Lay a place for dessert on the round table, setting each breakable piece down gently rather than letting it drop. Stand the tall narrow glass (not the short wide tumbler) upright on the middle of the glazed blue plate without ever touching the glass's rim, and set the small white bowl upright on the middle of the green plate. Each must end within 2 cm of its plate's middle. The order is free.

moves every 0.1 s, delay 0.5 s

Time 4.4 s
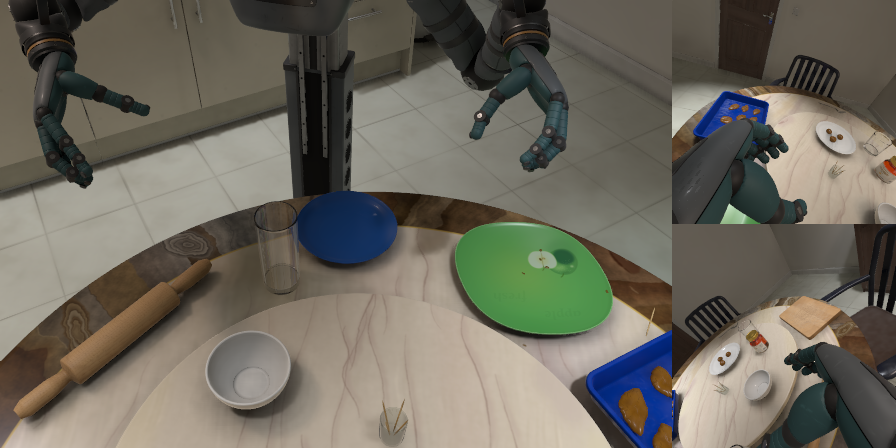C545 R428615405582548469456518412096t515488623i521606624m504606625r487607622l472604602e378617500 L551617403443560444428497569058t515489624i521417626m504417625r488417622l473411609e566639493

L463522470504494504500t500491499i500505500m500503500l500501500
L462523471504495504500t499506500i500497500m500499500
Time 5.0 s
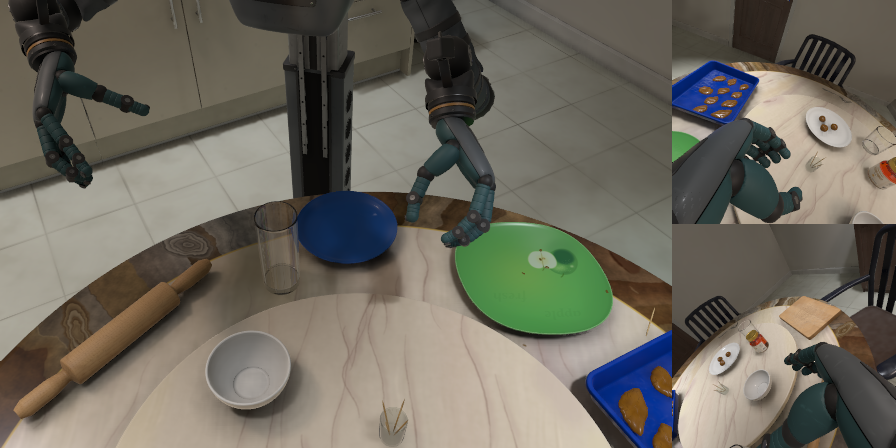C545 R428615405582548469456518412096t515488623i521606624m504606625r487607622l472604602e378617500 L525632378446560442420484558041t515479624i521425625m504423625r488422622l473419609e554642469

L461525479503496503500
L464524482502497503500e477491484
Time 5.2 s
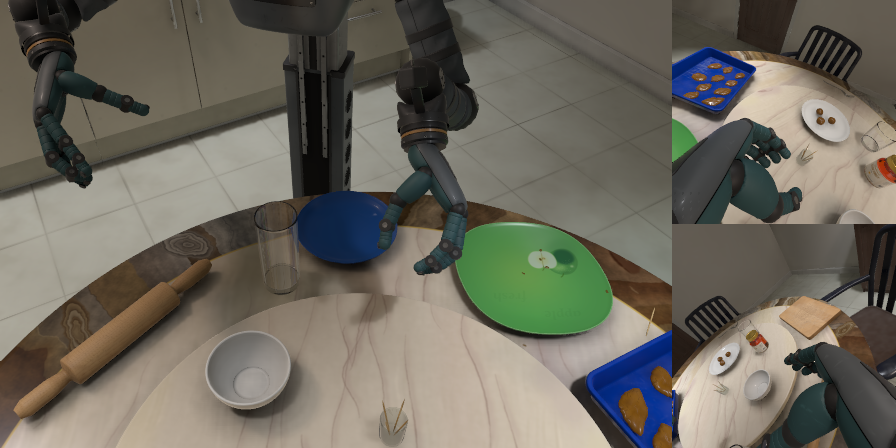C545 R428615405582548469456518412096t515488623i521606624m504606625r487607622l472604602e378617500 L518636373446561442419480555041t515480624i521425625m504423625r488422622l473420609e550642466

L470521486502497502500e489489484
L479516491e493490486
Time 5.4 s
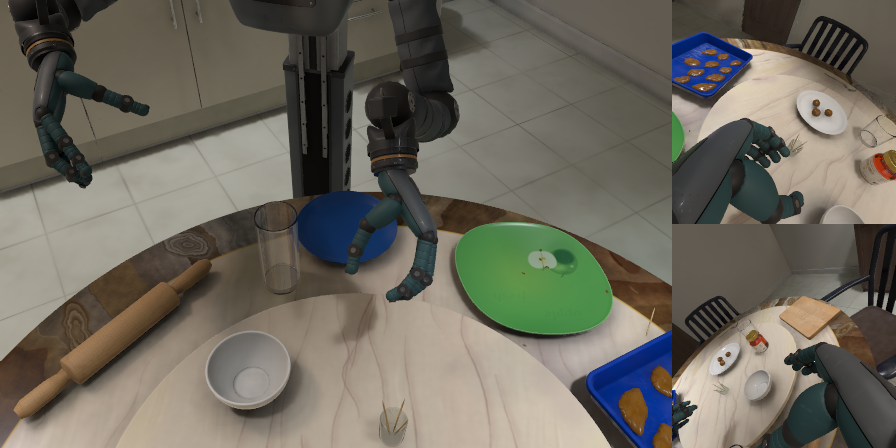C545 R428615405582548469456518412096t515488623i521606624m504606625r487607622l472604602e378617500 L509642368446560441417477551045t515483624i521423625m504422625r488422622l473420609e541643461

L488510495501499501500e496493491
hold
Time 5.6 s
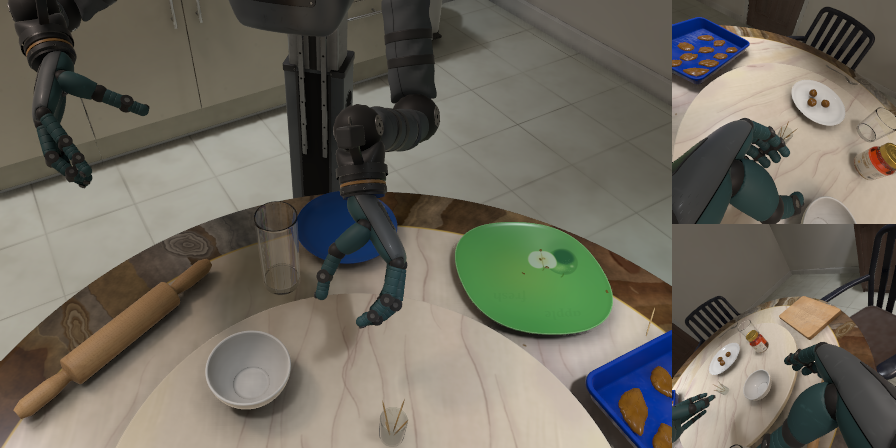C545 R428615405582548469456518412096t515488623i521606624m504606625r487607622l472604602e378617500 L500647362447561441416474548046t515483624i521423625m504422625r488422622l473420609e533643458

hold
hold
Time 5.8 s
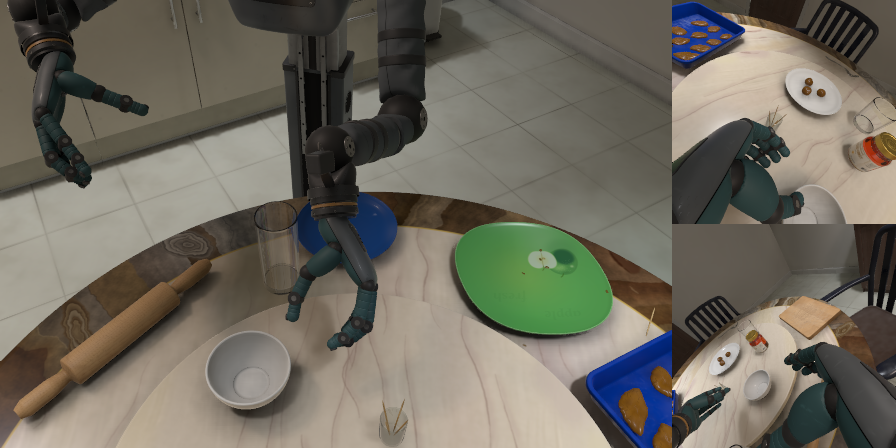C545 R427615405582548469456518412096t515488623i521606624m504606625r487607622l472604602e378617500 L490654358448561441415471545046t515483624i521423625m504422625r488422622l473420609e526640453

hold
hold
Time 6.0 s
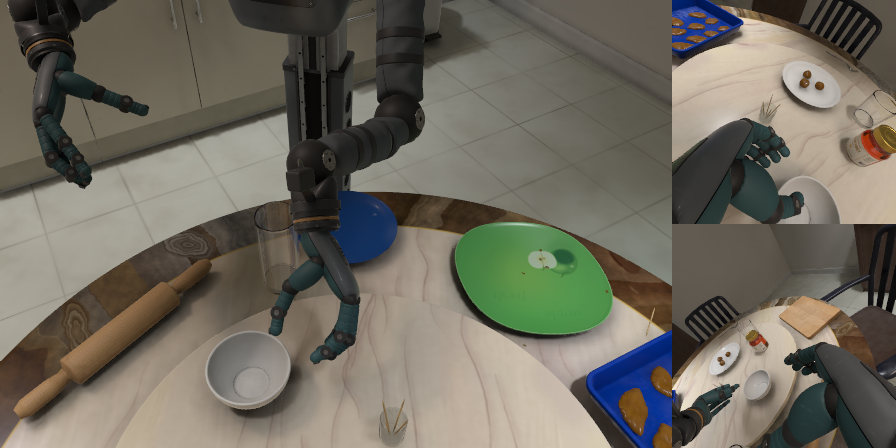C545 R427615405582548469456518412096t515488623i521606624m504606625r487607622l472604602e378617500 L487656357448561441415471544046t515483624i521423625m504422625r488422622l473420609e525639452

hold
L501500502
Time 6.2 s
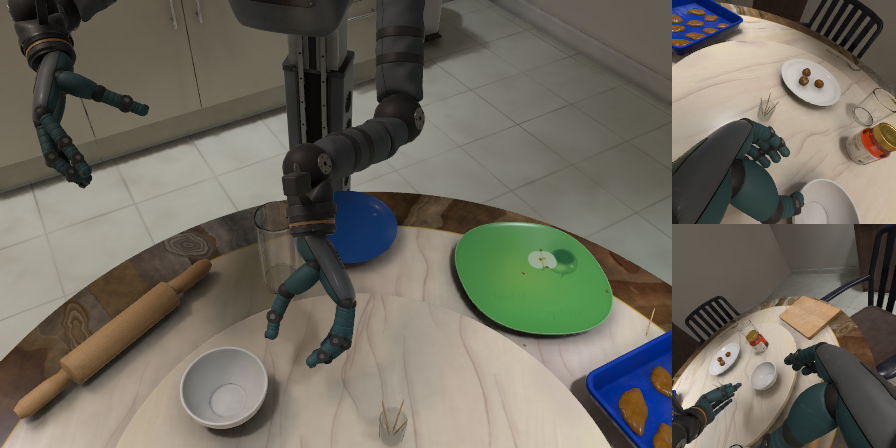C545 R427615405582548469456518412096t515488623i521606624m504606625r487607622l472604602e378617500 L487656356448561440415470544046t515483624i521423625m504422625r488422622l473420609e525638451

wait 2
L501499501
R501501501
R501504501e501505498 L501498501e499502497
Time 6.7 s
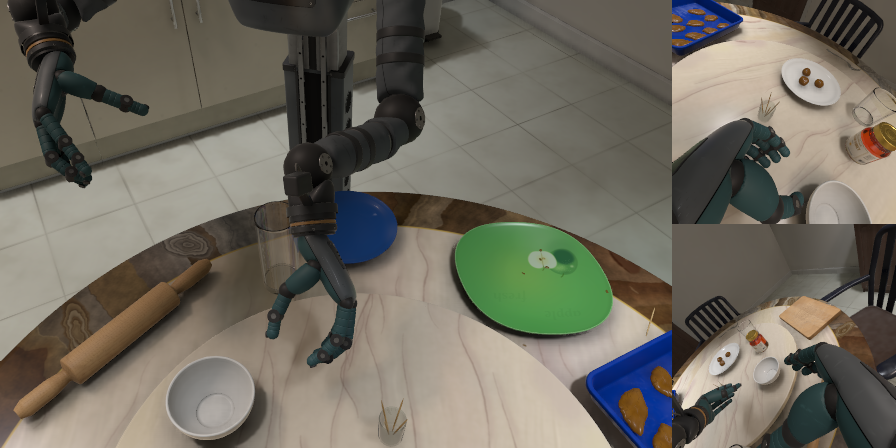C545 R427615405582548469456518412096t515488623i521606624m504606625r487607622l472604602e378617500 L487656356448561441415470544046t515483624i521423625m504422625r488422622l473420609e525638451

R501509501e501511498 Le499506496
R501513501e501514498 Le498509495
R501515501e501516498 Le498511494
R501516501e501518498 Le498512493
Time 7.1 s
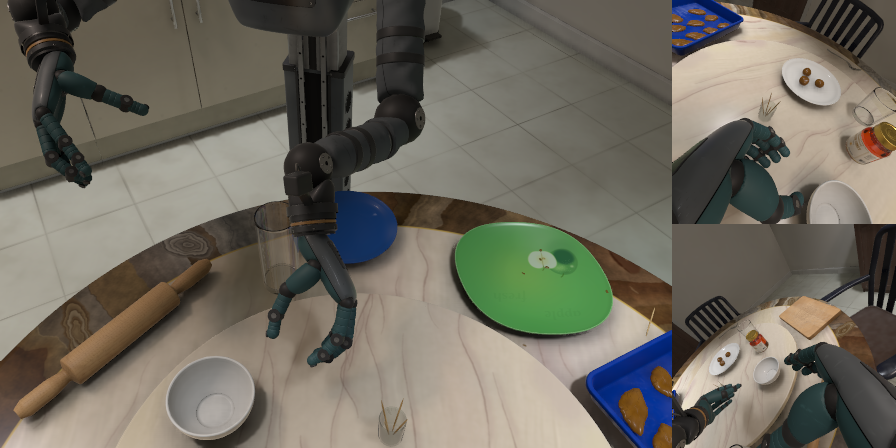C545 R427615405582548469456518412096t515488623i521606624m504606625r487607622l472604602e378617500 L487656356448561441415470544046t515483624i521423625m504422625r488422622l473420609e525639451

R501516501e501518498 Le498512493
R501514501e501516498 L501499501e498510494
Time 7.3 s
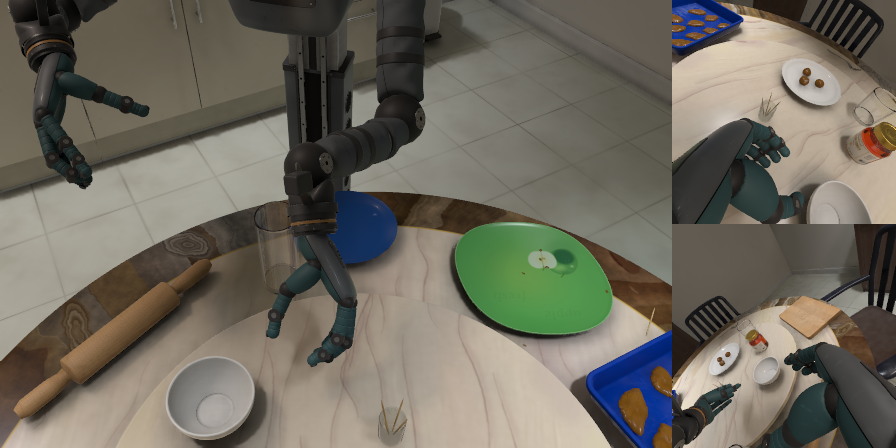C545 R428616405582548469456518412096t515488623i521606624m504606625r487607622l472604602e378617500 L487656357448561441415470544046t515483624i521423625m504422625r488422622l473420609e525639451

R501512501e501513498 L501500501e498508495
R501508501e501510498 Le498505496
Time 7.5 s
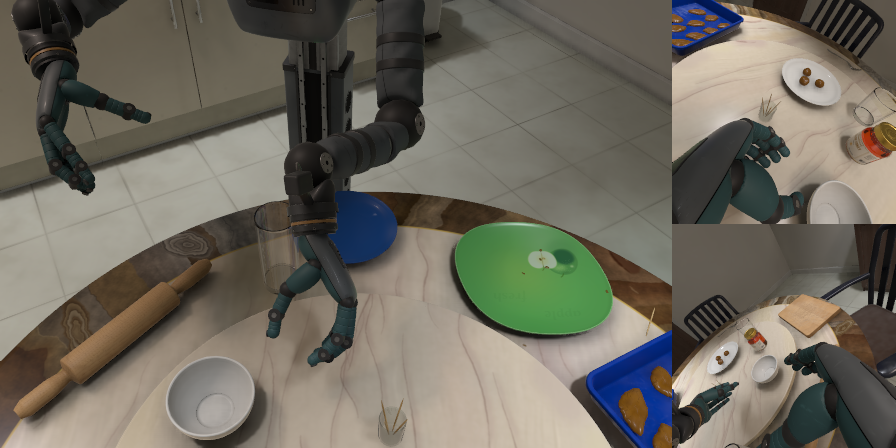C545 R428620405582548469456518412096t515488623i521606624m504606625r487607622l472604602e378622500 L487656357448561441415470544046t515483624i521423625m504422625r488422622l473420609e525643450

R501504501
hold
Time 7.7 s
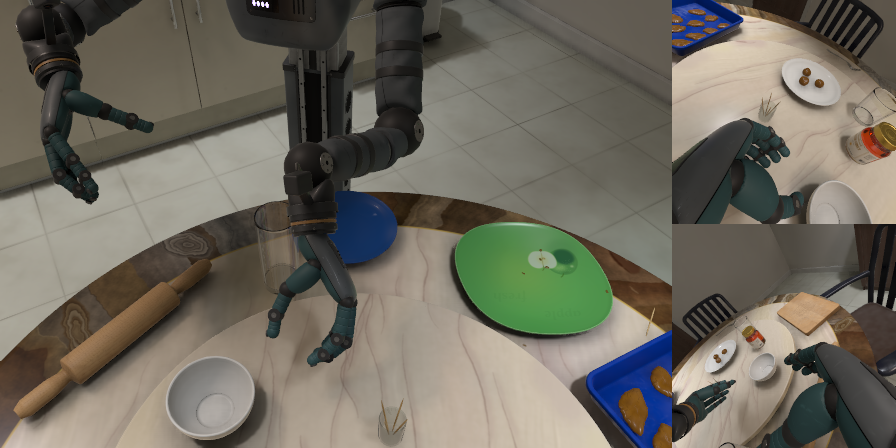C545 R428623405582548469456518412096t515488623i521606624m504606625r487607622l472604602e378624500 L487656356448561441415470544046t515483624i521423625m504422625r488422622l473420609e525644449

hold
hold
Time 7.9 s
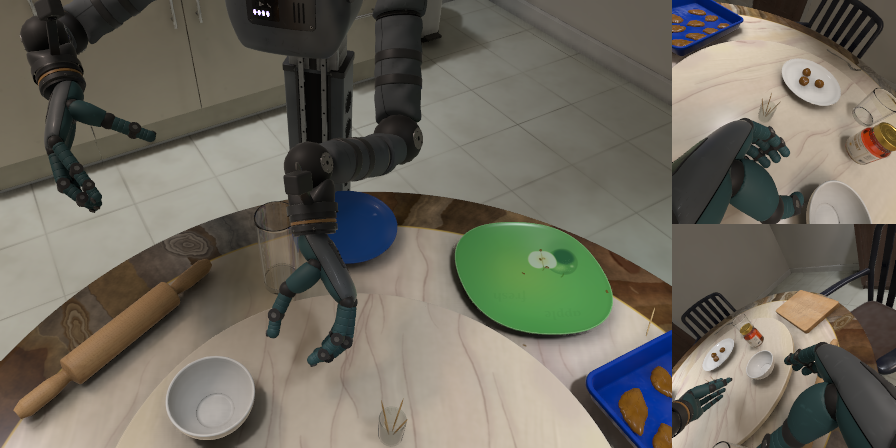C545 R428626405582548469456518412096t515488623i521606624m504606625r487607622l472604602e378628500 L487656356448561441415470544046t515483624i521423625m504422625r488422622l473420609e525647448

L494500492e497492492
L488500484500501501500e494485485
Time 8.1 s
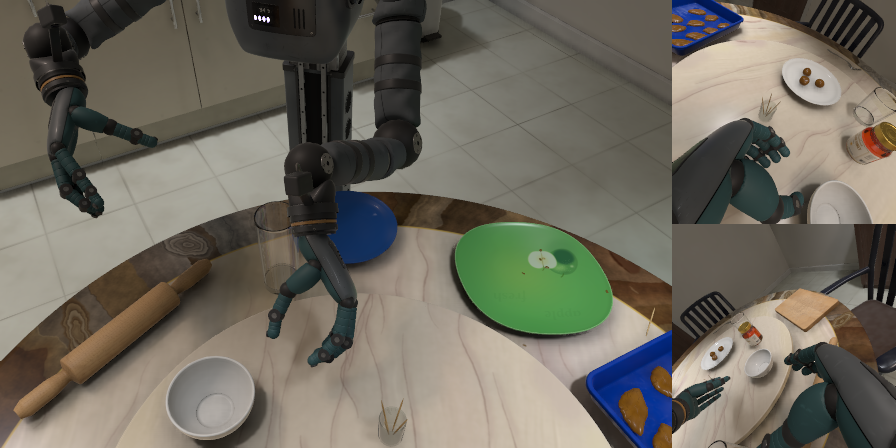C545 R428628405582548469456518412096t515488623i521606624m504606625r487607622l472604602e378630500 L487656357448561441415470544046t515483624i521423625m504422625r488422622l473420609e525648447

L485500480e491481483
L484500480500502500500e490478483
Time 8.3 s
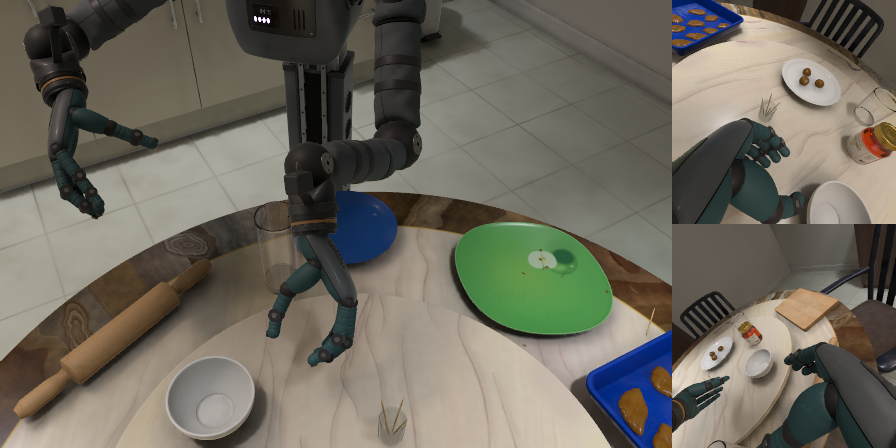C545 R428628405582548469456518412096t515488623i521606624m504606625r487607622l472604602e378630500 L487656357448561441415470544046t515483624i521423625m504422625r488422622l473420609e525648447

L487499482e489480486
L491499487
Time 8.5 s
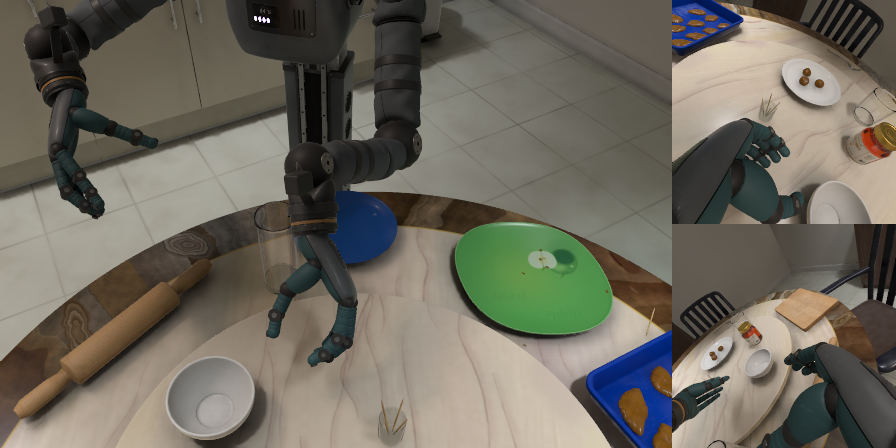C545 R428628405582548469456518412096t515488623i521606624m504606625r487607622l472604602e378630500 L487656356448561441415470544046t515483624i521423625m504422625r488422622l473420609e525648447

L495499495
hold
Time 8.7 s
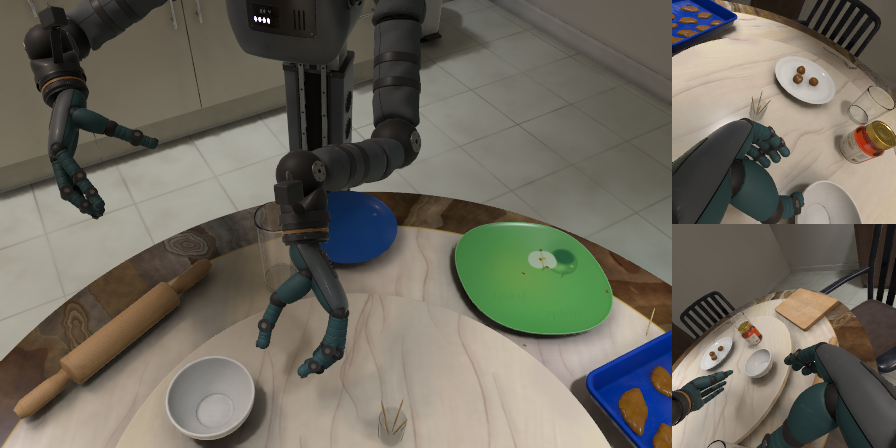C545 R428629405582548469456518412096t515488623i521606624m504606625r487607622l472604602e378630500 L483656352447561441416469544046t515483624i521423625m504422625r488422622l473420609e524645444

hold
L502500501
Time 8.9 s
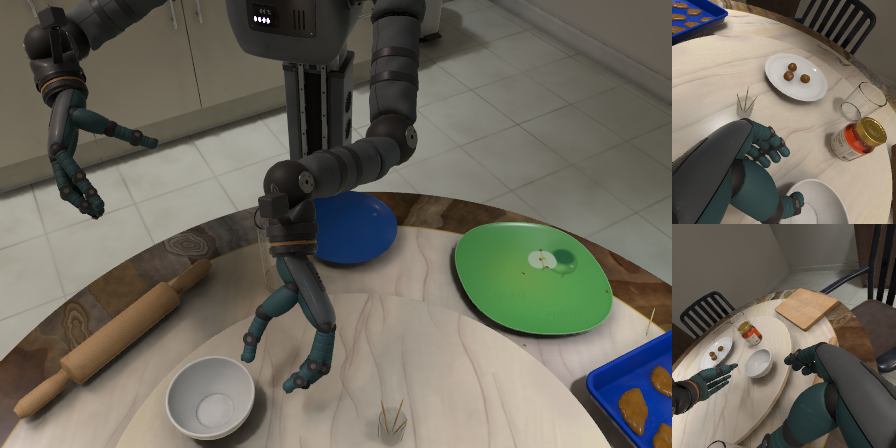C545 R428628405582548469456518412096t515488623i521606624m504606625r487607622l472604602e378630500 L479656346446561442416470546046t515483624i521423625m504422625r488422622l473420609e520639439

hold
L500503499t500495500i500504500m500505500r500505500l500504500
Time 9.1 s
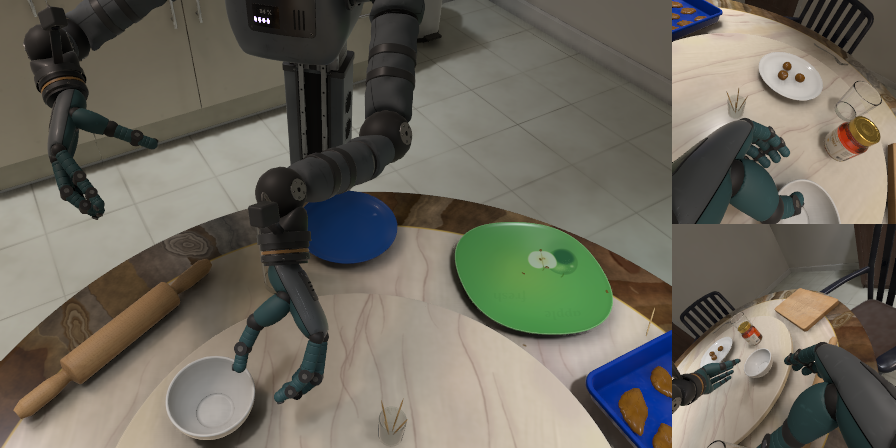C545 R428629405582548469456518412096t515488623i521606624m504606625r487607622l472604602e378630500 L477656344446561442416470546046t515483624i521423625m504422625r488422622l473420609e519638438

L497510497
L494515495i500504500m500505500r500505500l500504500
L494516494499501501500t500497500i500504500m500505500r500505500l500504500
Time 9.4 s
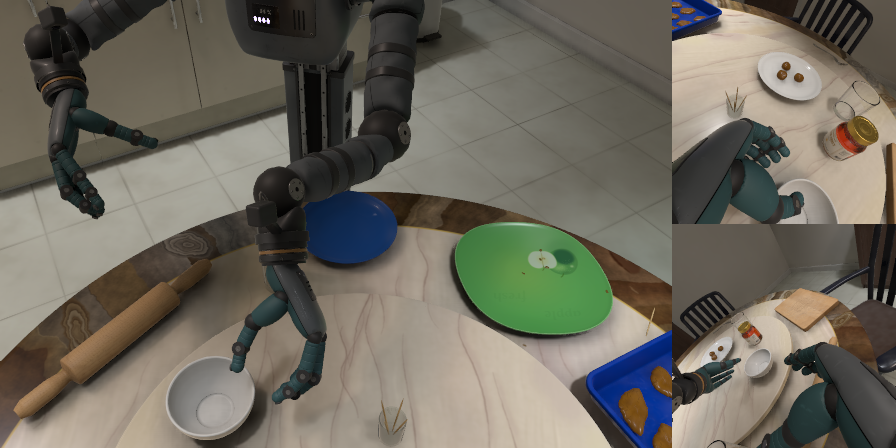C545 R428628405582548469456518412096t515488623i521606624m504606625r487607622l472604602e378630500 L477656344446561442416470546046t515483624i521423625m504422625r488422622l473420609e518637438

L495515494t500497500i500504500m500505500r500505500l500504500
L496514496i500504500m500505500r500505500l500504500
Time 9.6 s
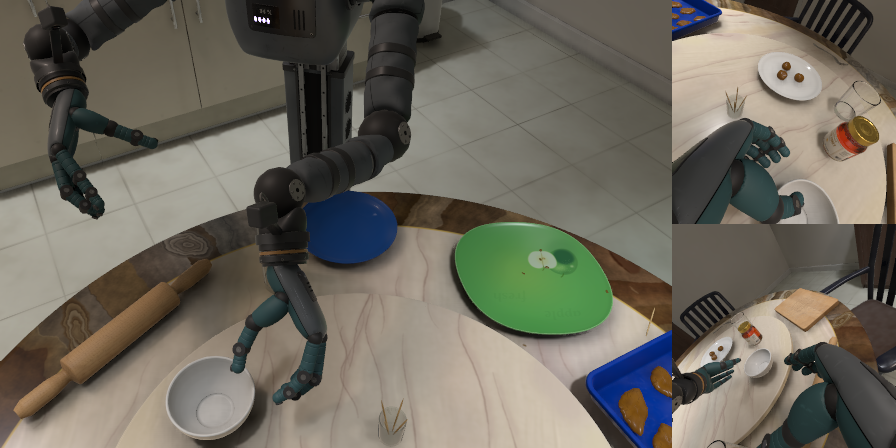C545 R428628405582548469456518412096t515488623i521606624m504606625r487607622l472604602e378630500 L477656344446561442416470546045t515483624i521423625m504422625r488422622l473420609e518637438

L496511497t500497500i500504500m500505500r500505500l500504500
L498509498t499497500i500504500m500505500r500505500l500504500
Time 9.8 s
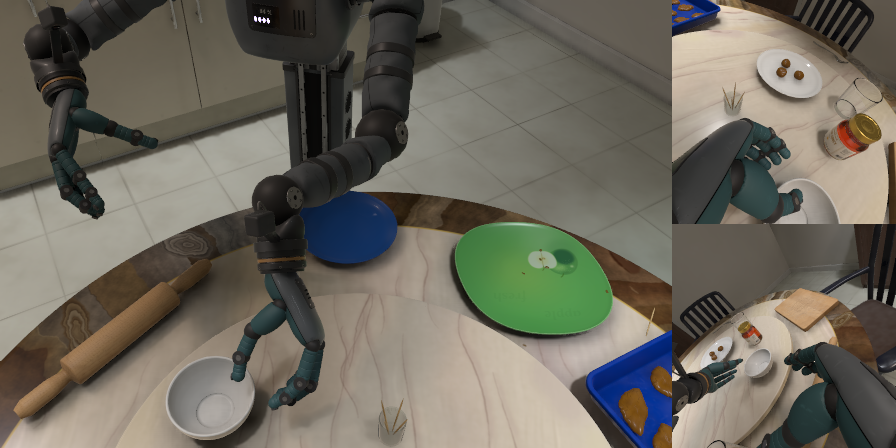C545 R428628405582548469456518412096t515488623i521606624m504606625r487607622l472604602e378630500 L476660343446561442416470546038t515479624i521427625m504427625r488426622l473423609e517637438

L499506499t499497500i500504500m500505500r500505500l500505500
Lt500496500i500504500m500505500r500505500l500505500
